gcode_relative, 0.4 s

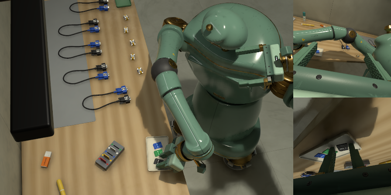R 664 -4 20, 16 -55 -82, 96 27 0, 31. L 390 109 330, 47 -83 -29, -85 -51 12, 110. Camera 1206 293 1241, -49 -33 -81, -55 84 0

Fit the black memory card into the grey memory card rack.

T1 G91 G1 X0.3 Y0.4 Z-0.8 A0.0 B0.0 C0.0 S23.4
